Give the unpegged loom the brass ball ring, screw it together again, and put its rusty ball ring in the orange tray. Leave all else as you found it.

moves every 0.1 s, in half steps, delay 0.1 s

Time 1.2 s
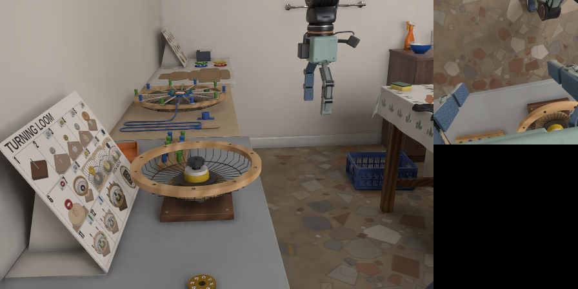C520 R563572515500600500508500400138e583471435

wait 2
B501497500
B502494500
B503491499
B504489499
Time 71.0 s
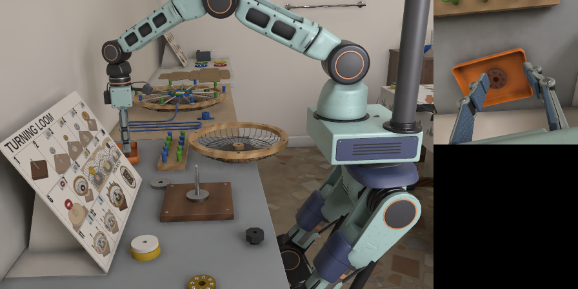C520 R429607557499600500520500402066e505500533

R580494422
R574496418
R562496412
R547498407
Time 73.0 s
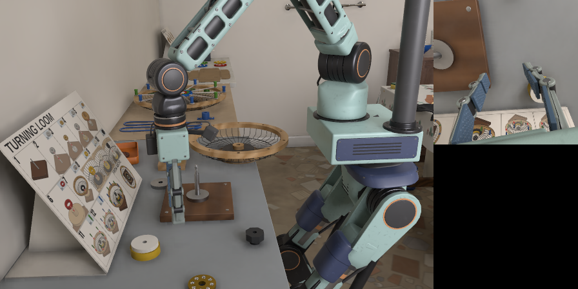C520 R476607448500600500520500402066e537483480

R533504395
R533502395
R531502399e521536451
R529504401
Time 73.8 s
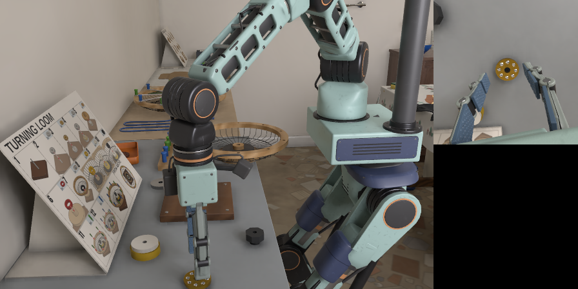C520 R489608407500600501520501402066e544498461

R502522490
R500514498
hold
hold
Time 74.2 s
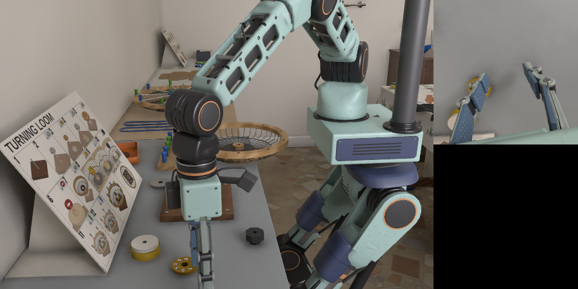C520 R490612403500600500520500402066e544501459

hold
R490500514
R481500531
R469498549
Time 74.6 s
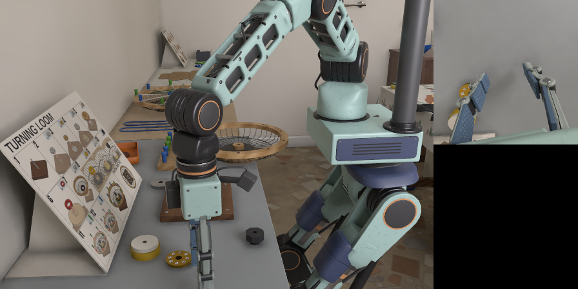C520 R490612404500600500520500402066e544500460

R466500559
R464500561
R466500557
R473500545
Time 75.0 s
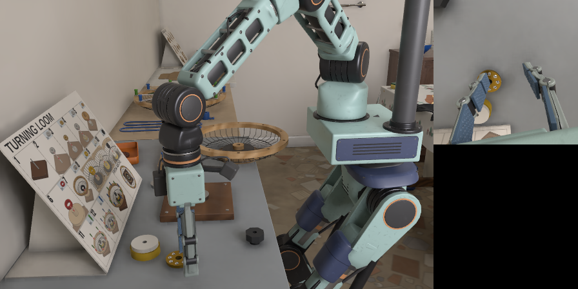C520 R484612414500600500520500402066e540497465

R483500528
R492500514
R496500504
hold
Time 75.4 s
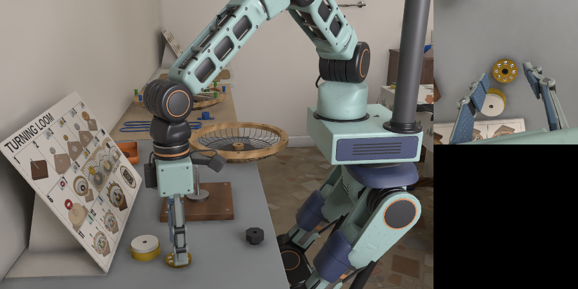C520 R479612422500600500520500402066e537495468

hold
R500510500
R500520502
R500522502
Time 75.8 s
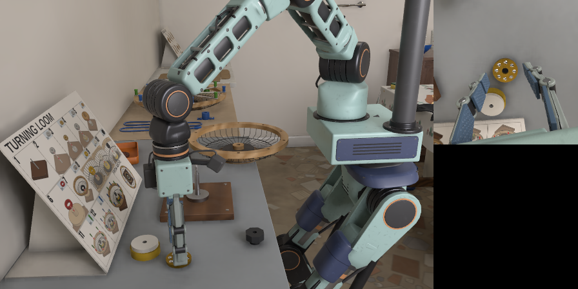C520 R478613422500600500520500402066e537495468

R500518500
R500510498
hold
hold
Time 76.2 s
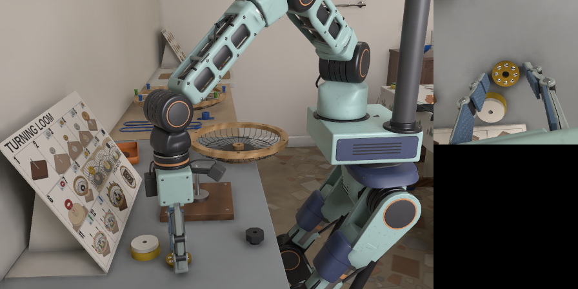C520 R478616423500600500520500402066e536497467

R500500500500500500475
hold
hold
hold
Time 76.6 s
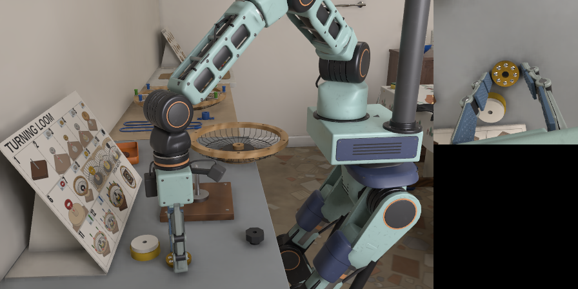C520 R478617423500600500520500402053e536497467

hold
hold
R500496500
R500482502500500500490
R502466508
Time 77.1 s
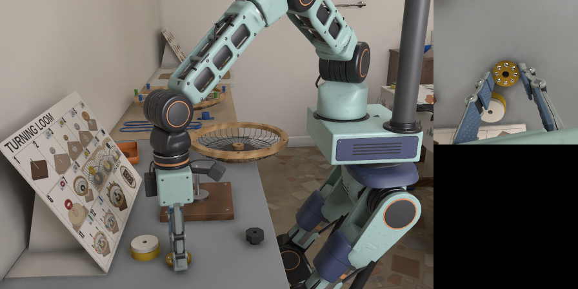C520 R478616423500600500520500402048e536497467

R503454522
R505448538
R506450560
R508456576
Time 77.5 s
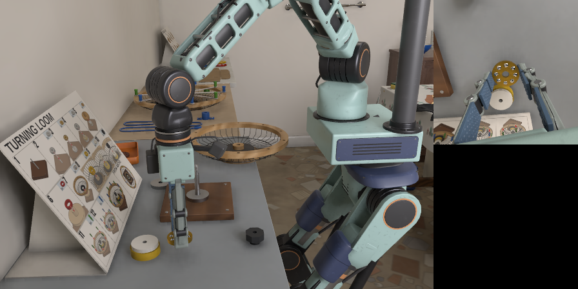C520 R479606429500600500520500402048e539490472

R510458588
R511456592
R513456592e527452551
R511458592e529456551
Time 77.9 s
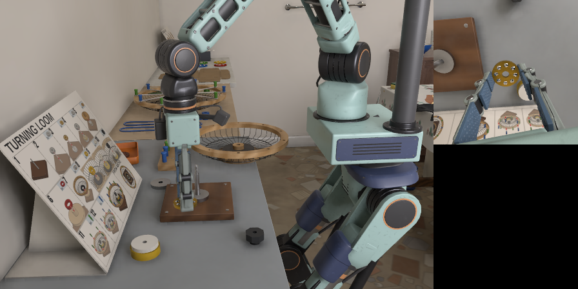C520 R481596448500600499520499402048e543477483

R513460592e525458551
R510462590e525462551
R510472586
R510482578
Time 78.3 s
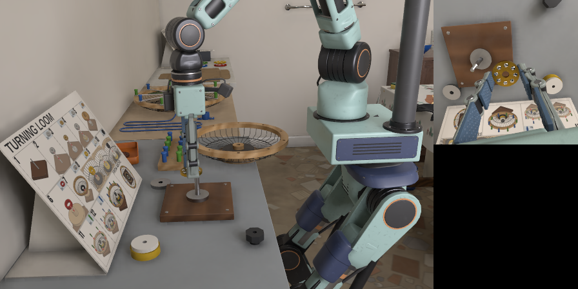C520 R484588468499600499520500402048e549468495

R508490562
R505496548
R503508528
R500518512
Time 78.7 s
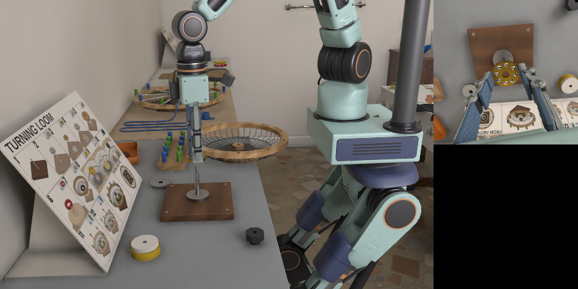C520 R485586480500600500520500402048e553464503

R500514504
hold
R500498500
hold
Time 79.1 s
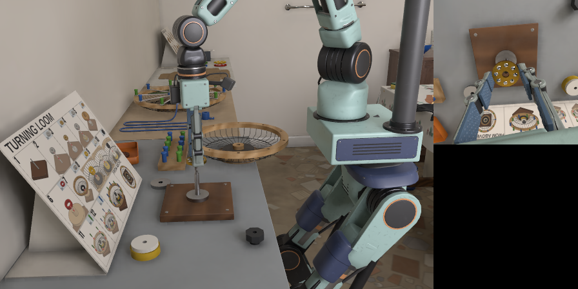C520 R485589481500600500520500402048e552464502

hold
hold
R500510500
R500520500
R500528500
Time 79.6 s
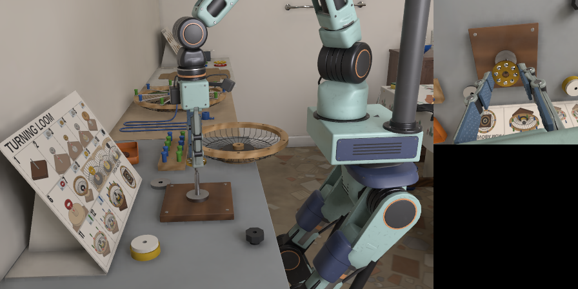C520 R485590481500600500520500402048e551465502

R500534500
R500542500
R500548500
R498552500
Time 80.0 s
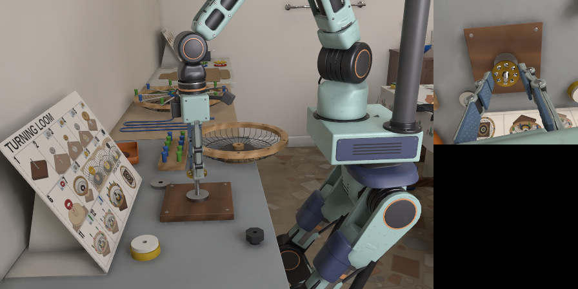C520 R485598481500600500520500402048e547467500

R500552500
R500542500
R500530500
R500516500
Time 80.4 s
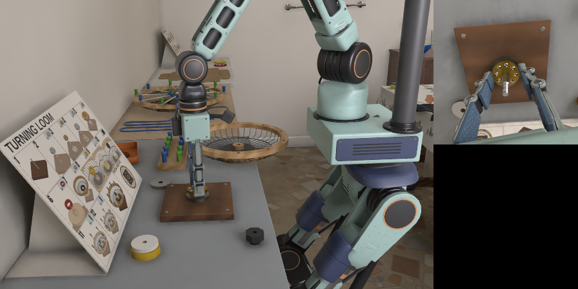C520 R485609481500600500520500402048e541471496

hold
hold
R500500500500500500524
hold
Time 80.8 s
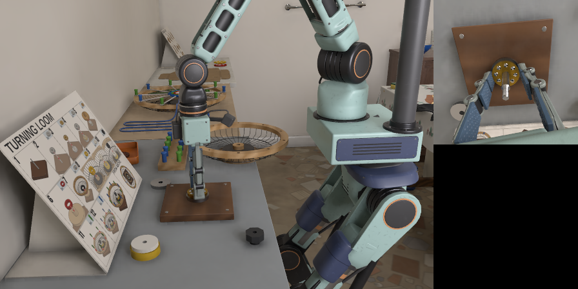C520 R485610481500600500520500402048e540472496

hold
hold
hold
hold
R500492500
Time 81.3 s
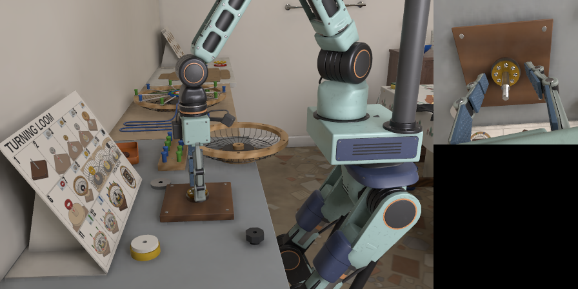C520 R485610481500600500520500402072e540472496

R500474500
R498452502
R496430504500502500500
R492422510500506500500
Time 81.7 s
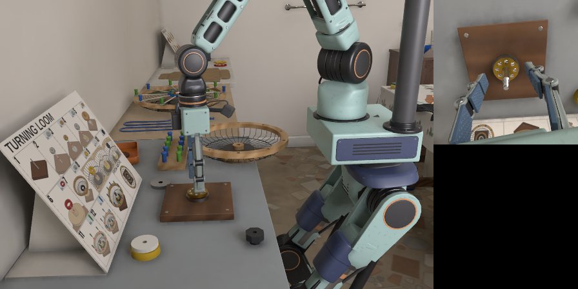C520 R485602482500600500520500402072e543470498

R486428516500508500500
R479446523500512500500
R473470529500516498500
R463494539500520498500
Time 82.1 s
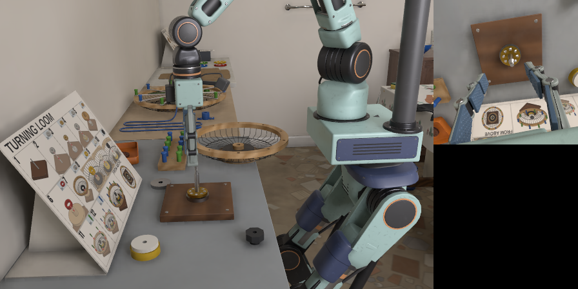C520 R482588486499600500512500401072e550465503

R453518551500526500500
R448540557500530500500e452528487
R446554558500530500500
R446562558502530502500
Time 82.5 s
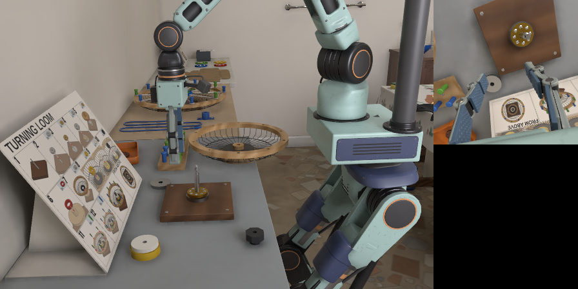C520 R471593497501600499492499400072e542468503

R449560553500528502500
R457552547500524502500
R467544537500518502500
R479538525500512502500
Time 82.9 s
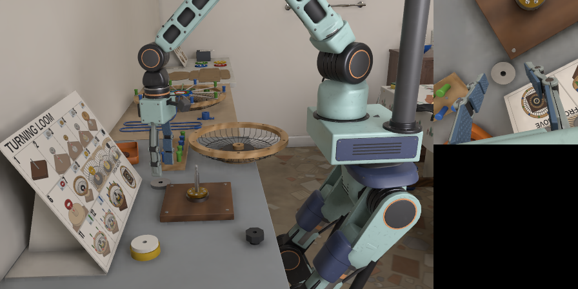C520 R461606508500600500472500404072e529478502

R488532510500506502500
R496522504
R500512500
R500502500
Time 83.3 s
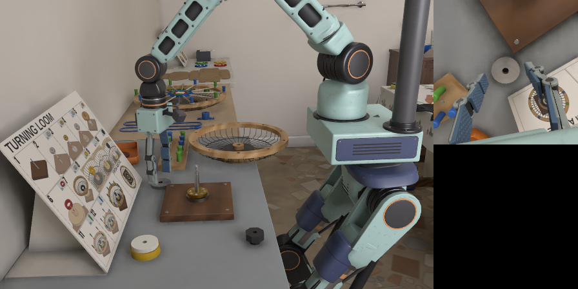C520 R459612510500600500469500405072e523482502

hold
hold
R500508500
R500518500
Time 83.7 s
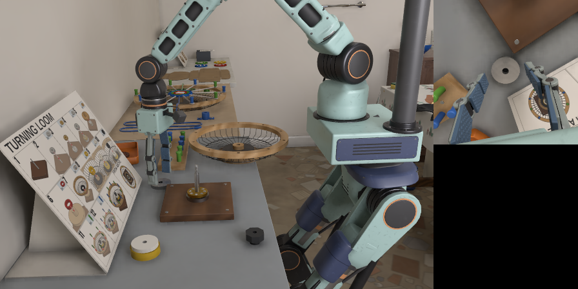C520 R459612510499600500469500405072e523482502

R500522500
R502518500
hold
R500502500
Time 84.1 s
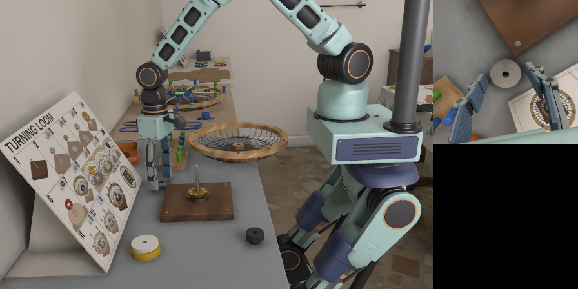C520 R459616510500600500469500405072e521484502

hold
hold
R500500500500500498474
hold
hold
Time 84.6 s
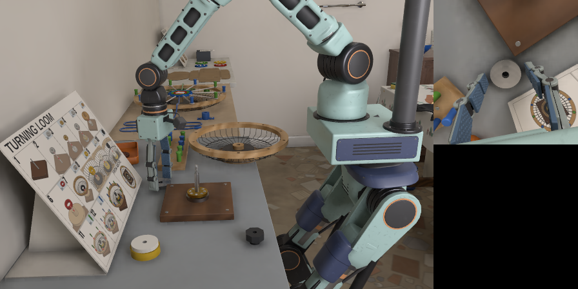C520 R459616510500600500469500405069e521485502

hold
hold
hold
R500498500
R502482498
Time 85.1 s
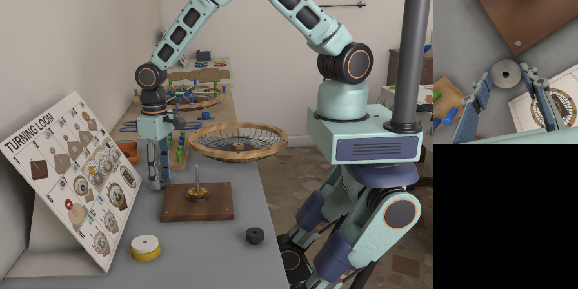C520 R459616510500600500469500405054e521485502

R506462496500498502500
R516444484500492500500
R529434469500484500500
R541430453500476500500
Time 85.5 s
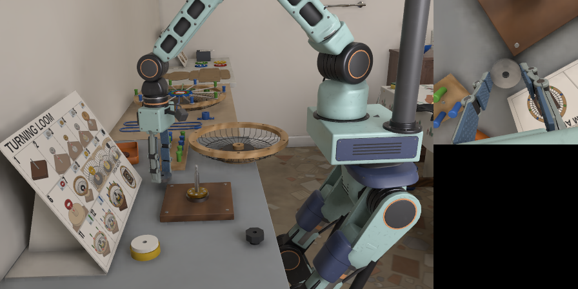C520 R460609508500600499471499404054e526480502

R552432443500470498500
R556436438502468498500
R558440436500468498500
R558450438500468500500
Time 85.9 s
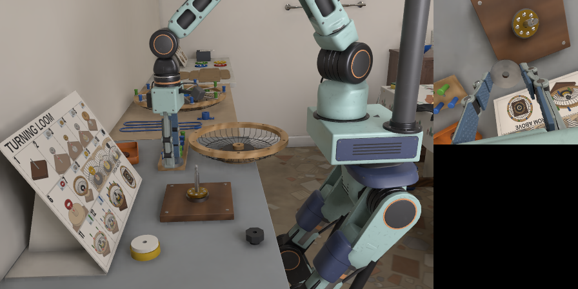C520 R471594497500600500492500400054e540470502

R554464440500470498500
R543480451500476498500
R533494463500480498500
R521508479500488500500
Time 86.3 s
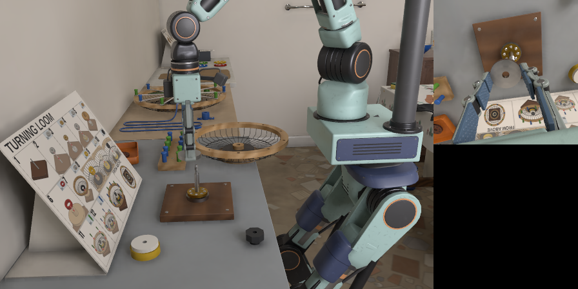C520 R482586484500600500514500401054e551464503

R510518490498496500500
hold
R500504500
hold
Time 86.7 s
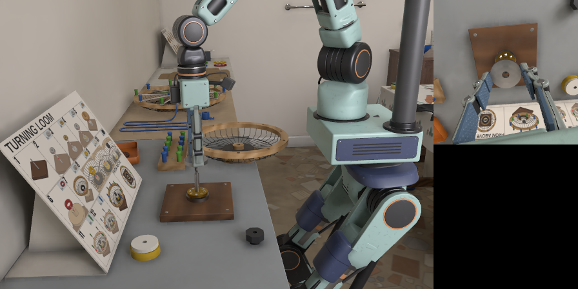C520 R485589481500600500519500402054e551464503

hold
R500510500
R500522500
R500536500
